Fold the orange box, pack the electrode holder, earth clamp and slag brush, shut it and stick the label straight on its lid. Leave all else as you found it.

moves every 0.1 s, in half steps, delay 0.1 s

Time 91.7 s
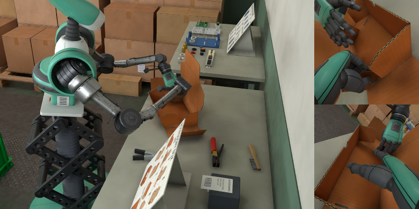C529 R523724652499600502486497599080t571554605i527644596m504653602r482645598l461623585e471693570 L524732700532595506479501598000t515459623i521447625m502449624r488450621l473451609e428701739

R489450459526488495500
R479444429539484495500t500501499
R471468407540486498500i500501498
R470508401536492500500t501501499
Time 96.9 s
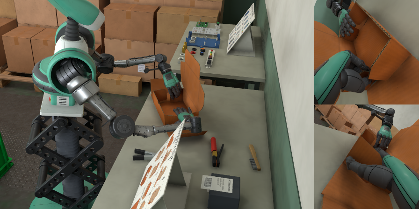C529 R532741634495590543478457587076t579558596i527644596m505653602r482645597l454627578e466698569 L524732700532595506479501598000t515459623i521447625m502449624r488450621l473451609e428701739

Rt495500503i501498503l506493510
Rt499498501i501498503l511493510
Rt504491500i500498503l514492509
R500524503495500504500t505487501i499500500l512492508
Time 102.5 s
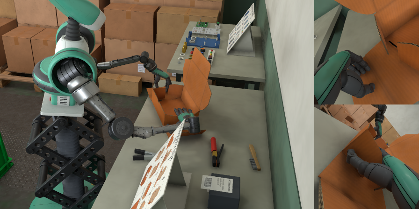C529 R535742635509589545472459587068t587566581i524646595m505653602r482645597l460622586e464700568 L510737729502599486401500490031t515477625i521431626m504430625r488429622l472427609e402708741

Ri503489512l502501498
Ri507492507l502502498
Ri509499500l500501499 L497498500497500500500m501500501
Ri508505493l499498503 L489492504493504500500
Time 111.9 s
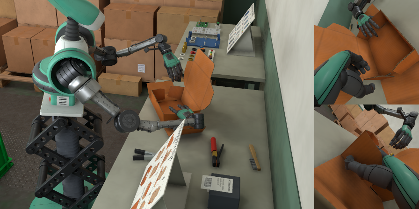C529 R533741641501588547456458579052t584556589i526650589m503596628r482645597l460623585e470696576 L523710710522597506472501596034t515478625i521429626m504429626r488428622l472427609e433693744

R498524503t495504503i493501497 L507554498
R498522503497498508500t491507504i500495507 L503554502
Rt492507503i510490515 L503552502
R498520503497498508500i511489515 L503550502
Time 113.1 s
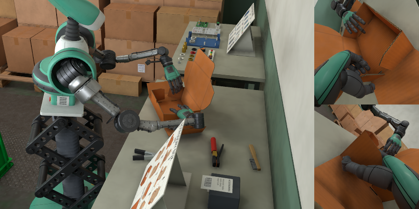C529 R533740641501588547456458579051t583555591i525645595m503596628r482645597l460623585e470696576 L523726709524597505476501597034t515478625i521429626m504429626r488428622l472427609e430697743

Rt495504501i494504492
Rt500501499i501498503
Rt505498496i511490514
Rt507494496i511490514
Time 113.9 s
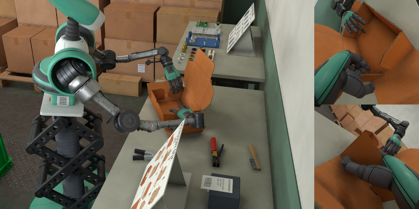C529 R533740641501588547456458579050t584553590i534634605m503603627r482645597l460623585e470696576 L524726709524597505476501597034t515478625i521429626m504429626r488428622l472427609e430697742

Rt494505502i489509492m501517494
Rt498502500i489513487m500517493
Rt503498498i489512486m500517493
Rt506494497i491510485m500516491
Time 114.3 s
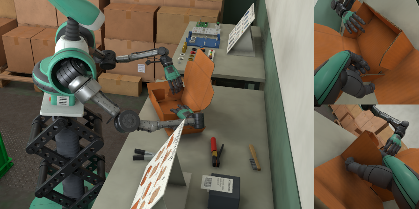C529 R533740641501588547456458579062t579557593i524643597m504626620r482645597l460623585e470696576 L524726709524597505476501597034t515478625i521429626m504429626r488428622l472427609e430697742

Rt508490497i496507489m500515490
Rt500499501i504501499m500512492
Rt493505503i512494510m500508495
Rt491509504i511491514m500505497
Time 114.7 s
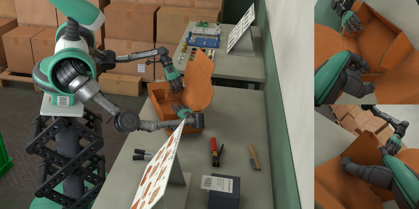C529 R533740641501588547456458579081t584551591i521651586m504644609r482645597l460623585e470696576 L524726709524597505476501597034t515478625i521429626m504429626r488428622l472427609e430697742

Rt493507502i511488514m500505496
Ri509489510m500505496
Rt502500498i504495505m500505496 Lt500495500i500506500m500505500r500504500l500504500
Rt506495497i496500500m500504497 Lt500494500i500507500m500506500r500505500l500505500
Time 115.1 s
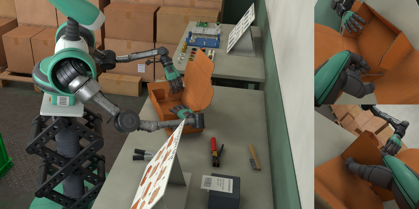C529 R533741641501588547456458579071t578557594i535637603m504650605r482645597l460623585e470696576 L524726709524597505476501597034t515478625i521429626m504429626r488428622l472427609e430697742

Rt508491497i489507493 Lt500494500i500507500m500506500r500505500l500505500
Rt505494498i488506493m500501499 Lt500494500i500507500m500506500r500505500l500505500
Rt496503503i488507491 Lt500495500i500507500m500506500r500505500l500505500
Rt491508504i490507490 Lt500495500i500507500m500506500r500505500l500505500
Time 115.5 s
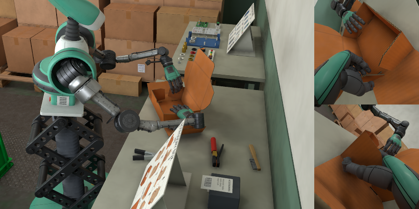C529 R533740641501588547456458579083t585550591i524643597m504653602r482645597l460623585e470696576 L524726709524597505476501597018t515470625i521438626m504437626r488435622l472433609e430697743

Rt491508504i496506492 Lt500495499i500507499m500506499r500505500l500505500
Ri505502498 Lt500495499i500507499m500506499r500505500l500505500
Rt500501500i512496506 Lt500495500i500506500m500506500r500505500l500505500
Rt505497497i511490513 Li500504500m500505500r500505500l500505500
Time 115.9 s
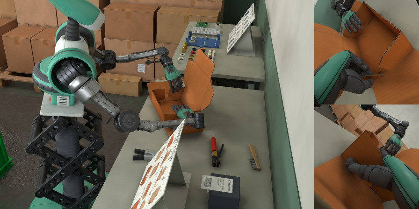C529 R533741641501588547456458579079t578557595i521649589m504653602r482645597l460623585e470696576 L524726709524597505476501597004t515465624i521446625m504444625r488441622l472439609e430697742

Rt507492497i511488513 Lt500498499i500501499m500500499r500501500l501500500
Rt508488498i508487512 Lt502482492i499508495m501503497r500503499l501502500
Rt499500501i504492507 Lt505468484i499514492m501507495r500505498l501502499
Rt493507503i496501499 Lt506464480i499518491m501510495r501507497l500503499
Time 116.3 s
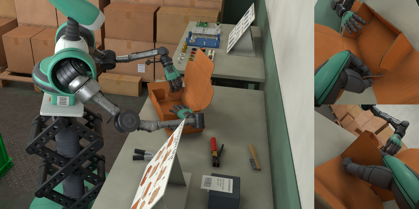C529 R533740641501588547456458579081t585548592i535635605m504653602r482645597l460623585e470696576 L524726709524597505476500597000t515462623i520450624m504445625r487442622l473440610e430697742

R499518502499500504500t491510503i489511489 L504502498i499518491m501511495l500503499
R500510503501500498500t493507502i489513487 L505502491t505467482i499520490
R503502502502500494500i489512486 L503500482
R504504498502506494500t499501500i491509486e491506483 L501504483r500504499
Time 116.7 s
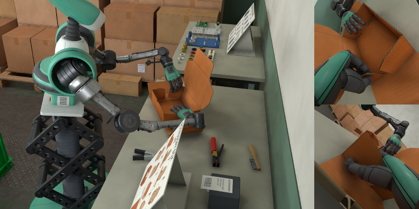C529 R534741641502588548455458579077t577557595i524645595m504653602r482645597l460623585e470697575 L524726708524597505476501597000t516460623i521449625m505447624r488445621l473443609e431697742

R504504495502512497500t505496497i496505492 L497508485501500498500i498521489r500502499
R500504490500518500500t507491498i505501498 L493514487502500497500
R499504489500518503500t508488498i513499501 L489518489503500492500m499507496r500502499
R496506489497514508500t500498501i512495508 L487522490502500491500
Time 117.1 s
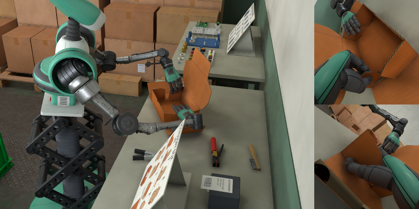C529 R535741640508588547462459583085t582552593i522651587m504653602r482645597l460623585e466699570 L524728705525597506476500597000t517460623i521448625m505449624r488448620l473443609e429699742

R493508492496510512500t497504500i511488514 L489522494502500491500
R492508494493504515500t496510498i508488513 L494520498
R491508495493502515500t494508501i502488513 L498516499t503468483i498523488m501505498
R491508498493500515500t493506502i493492508
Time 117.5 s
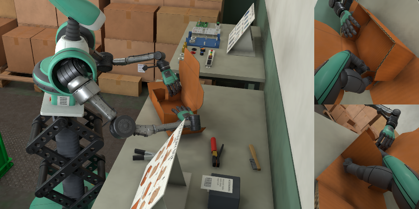C529 R534741639502590544470459586075t580556592i536639601m504653602r482645597l460623585e466699570 L522730704531595507476501597000t517460623i521448625m503449623r488449619l473443609e425700742

R493508500495496514500t494503503i488499502l500499501 L500512500
R496510502495492509500t498500502i489507493
R496510505498488506500t504496498i489512487l500498502
R497510508499486504500t504496498i491511486l500498502
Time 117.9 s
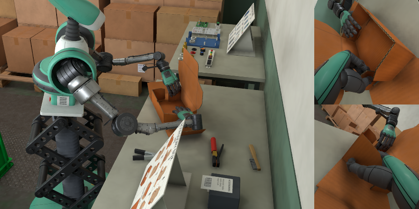C529 R532741638495591542470459586072t575559596i524639602m504653602r482645597l460623585e469697573 L522730704531595507476501597000t517460623i521448625m504449624r488449619l473443609e425700742

R497510508498486503500t501501498i497510486
R498510506498486503500t497503503i507507490l500499502 Lt502469483i498524487
R498510506498490503500
R498510506499494502500
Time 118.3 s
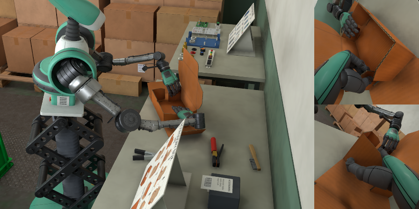C529 R531742639490591541462459583079t576558595i522651586m504653602r482645597l460622587e472694577 L522730704531595507476501597000t517460623i521448625m504449624r488449619l473443609e425700742

R498510503
hold
hold
R502510504 L500510500t500479491i499516493m500503499
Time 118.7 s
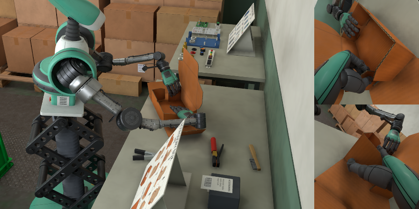C529 R531742640490591541461459582079t575559597i525652585m504653602r482645597l460621588e472694577 L522730704531595507476501597000t517460623i521448625m504449624r488449619l473443609e425700742

R504510505498498499500 L503506500t500495499i500504499m500501500
R505512506500500497500 L503504500500500500500t500501500i500499500m500499500r500499500l500499500
R505512504 L503496500t500501500i499499500m500498500r500498500l500498500
R503512502499500502500t506502494i502489514l500503495 L502470501t500501499i499498499r500497500l500497500
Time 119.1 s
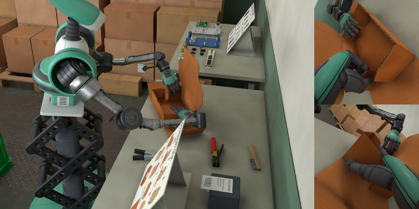C529 R532742640493590542460459582079t575559597i525652585m504653602r482645597l460621588e472694577 L522729703531595507475501597001t517462623i521446626m504448624r488448619l473442609e425700742

Ri505489514 L502438501t500502500i499498500m500497500r500497500l500497500e515490504
Ri506489514l500503495 L503418502499498502500t499507500i500490500m500492500r500492501l500493500
Ri504491510l500503496 L500420507496490505500t499514501i500486500m500486501r500486502l499488501
Ri500494507l500502498 L492430524491470508500i500487500m500486501r500486502l500490501
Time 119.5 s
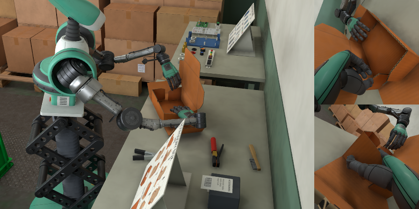C529 R533742640493590542459459582070t581561591i531639601m504653602r482645597l460625582e472694577 L522715704530595507473501596015t516469623i521438626m504440624r488440620l473435609e429697744

Ri495499502l500498504 L484444541485450513500t499507501r500490501l500493500
L477458550479438517500i500497500
L477466553478434519500
L477470553480434520500
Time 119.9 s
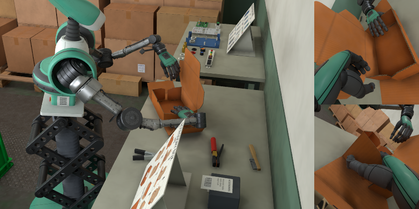C529 R533742640494591542459459582070t581561591i527638603m504653602r482645597l460623585e472694577 L517705713518598504437508577031t515476624i521430625m504431625r488430621l473428609e423696748

L477468553480434520500
L477468553480434520500
L476468554480434520500
L476470554480434520500
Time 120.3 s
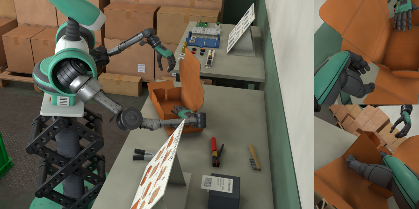C529 R533742640494591542459459582070t581561591i526638603m504653602r482645597l460623586e472694577 L511698724504600495408506539031t515476624i521430625m504431625r488430621l473428609e417695752

L478472551481438518500
L487482533489460511500
Le502502497
hold
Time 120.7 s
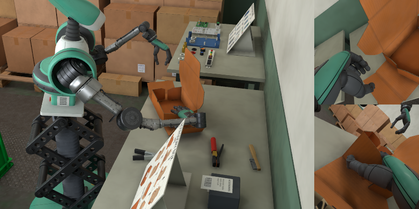C529 R533742640494591542459459582070t581561591i526638603m504653602r482645597l460623586e472694577 L507694730499599486400501510031t515476624i521430625m504431625r488430621l473428609e416694753

hold
L496536532
R500512500500500503500 L488570564
R500512503 L483590581
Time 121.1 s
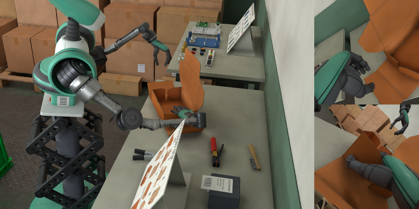C529 R533742640494590542459459581070t581561591i526638603m504653602r482645597l460623586e472694577 L506701736499599486401500510031t515476624i521430625m504430625r488430621l473428609e411696753

L486590577500498500500
R502510501498500503500 L488598561500490500500
L489606540502480501500
R503512500499500502500 L495604509502472501500
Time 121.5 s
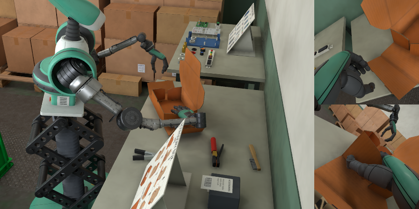C529 R533742641495590542459459582070t581561591i526638603m504653602r482645597l460623586e472694577 L503720749500599486400500504031t515476624i521430625m504430625r488430621l473428609e400700750

R502512501t502501498i500505494l499503495 L501592483502470501500
R502510501 L509564456503478500500
R502510501499500504500i500505494l499503495 L515536441504488501500
Rt502498499i500504494l499503495 L518524428504494501500i501499500
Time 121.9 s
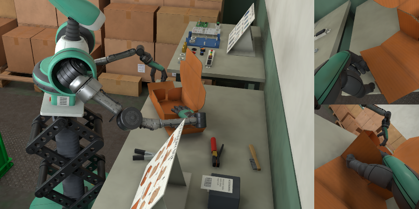C529 R534741641496590543458459581074t585559590i526643597m504653602r482645597l460624584e473694578 L504733744503599488401501487030t515476624i519431625m504430625r488430621l473428609e397706744

R500514503500500503500t505494499i501504494 L519524423503496502500
R501514506t505492498i502503494l499504495 L511518443i503500501
Rt508489497i501499501
Rt507490496i500497504l500503495
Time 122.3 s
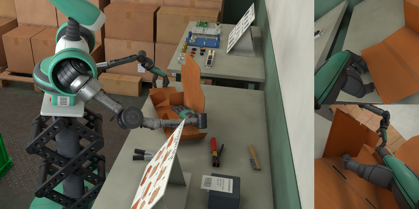C529 R534742641495590544458459581085t592550587i528647592m504653602r482645597l459627580e473694578 L506736734502599489401501484031t515476624i520430626m504430625r488430621l473428609e399709741

Rt504496497i499497505l501502497 Li502500500
Rt498506500l501495506
Rt497500503
R498498499t496499505
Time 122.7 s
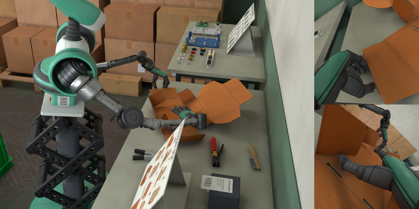C529 R534743641495590543459459581085t594549586i527644596m504653602r482645597l460624583e473694578 L507737734502599489401500485031t515476624i522430626m504430625r488430621l473428609e399709741

R498498499 Li500500499
Rt496500504
Rt494504504
Rt493506505 Li499500500
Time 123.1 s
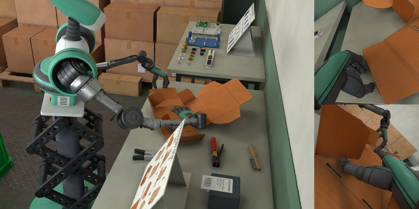C529 R534743641495590543459459581087t589546591i527644597m504653602r482645597l460623585e473694578 L507737734502599489401500485031t515476624i522430625m504430625r488430621l473428609e399708741

Rt494505504
Rt494503504
R498500499 L497498500
hold
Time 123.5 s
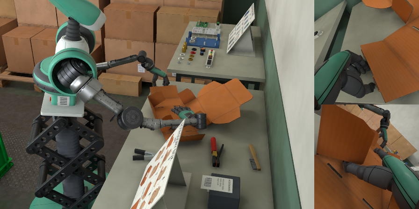C529 R534743641494590543459459581082t582552596i527644597m504653602r482645597l460623585e473694578 L506736734502599489401500485031t515476624i521430625m504430625r488430621l473428609e399708741

hold
R500500500
hold
hold
R503478500 L498474516
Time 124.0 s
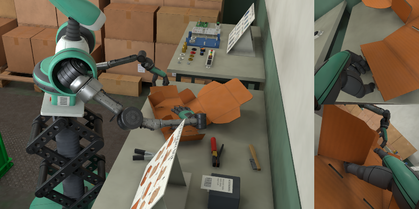C529 R534743641494590543459459581081t581552596i527644597m504653602r482645597l460623585e473694578 L506736734502599489401500485031t515476624i521430625m504430625r488430621l473428609e399708741

R508456499 L494450531
R509438502 L493434535
R505432506t499500501 L493434532
R501440508t498499502 L496444525
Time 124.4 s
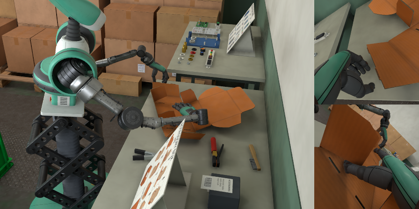C529 R535733641495590543459459581082t581552597i527644597m504653602r482645597l460623585e473692576 L505726739502599489401500485031t515476624i521430625m504430625r488430621l473428609e400705745

R500466507t497499503 L497470513
hold
Rt498499502
Rt498499502 L500500500
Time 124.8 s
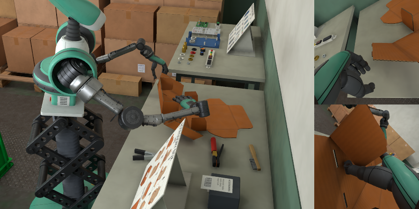C529 R535727642495590543459459581083t578550600i527644597m504653602r482645597l460623585e474692575 L505721742502599489401500485031t515476624i521430625m504430625r488430621l473428609e401704747

R499494502t498499502 L499494502
R498474506 L498478509
R496450512t499500501 L497458513
R494430518 L497442520
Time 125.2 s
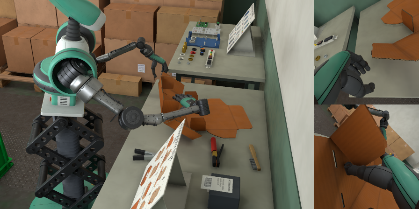C529 R535722643495590543459459581084t576549602i527644597m504653602r482645597l460623585e474691575 L504717743502599489401500485031t515476624i521430625m504430625r488430621l473428609e402702748

R494428521 L496440522
R496452512t500501499 L496462515
Rt501501499 L499486504
Rt501501498
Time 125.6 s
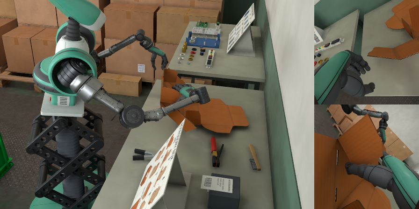C529 R534712646495590543459459581084t576549602i527644597m504653602r482645597l460623585e475690574 L504709746502599489401500485031t515476624i521430625m504430625r488430621l473428609e404700750

Rt502501498
hold
hold
Rt501501499 Lt500501500
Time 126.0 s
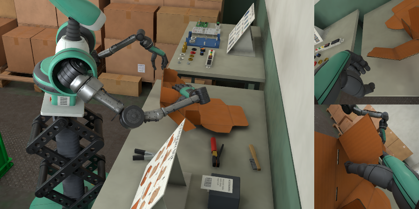C529 R534713646495590543459459581083t578550600i527644597m504653602r482645597l460623585e475690574 L504709746502599489401500485031t515476624i521430625m504430625r488430621l473428609e404700750

Rt502501498 Lt500504501i499495502m500503498
Lt500515502i498483503m501516487r500511495l501506499
Lt500527501i496473501m502526468r501526477l504522490
Rt501501499 Lt500531498i495471497m502520462r502530455l506532472
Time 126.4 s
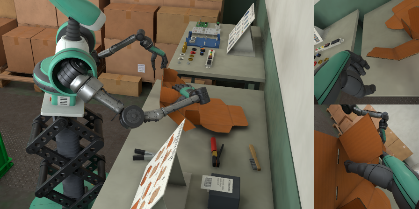C529 R534713646495590543459459581083t580551598i527644597m504653602r482645597l460623585e475690574 L504709746502599489401500485045t515490627i519414628m505447611r488443614l474436607e404700750

Rt501501499 Lt500523496m501509468r502519456l506527458
R500498500t501501498 Li498491497m501502480r501505471l502512465
Lm500501490r500499490
Rt501501499 Lm500501495r500500497l500499494
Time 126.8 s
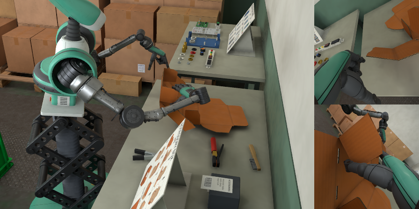C529 R534713646495590543459459581082t581551597i527644597m504653602r482645597l460623585e475690574 L504709746502599489401500485071t515512623i515396624m506457576r490461570l479462564e404700750

Lm500500498r500500498
Ll501500498
Lr500500498
Ll500500498
Rt499500500 Lr500499499
Rt498500501 Lr500499499
Rt498499502 Ll500499499
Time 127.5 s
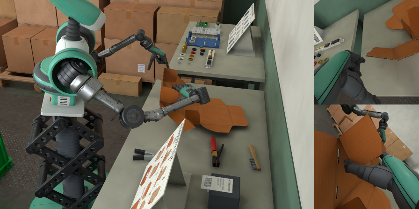C529 R534713646495590543459459581082t581551597i527644597m504653602r482645597l460623585e475690574 L504709746502599489401500485071t515513623i515397625m506457574r490461567l479462561e404700750

Rt498499502 Lr500499499
Rt498499502
Rt497500502
Rt497500502
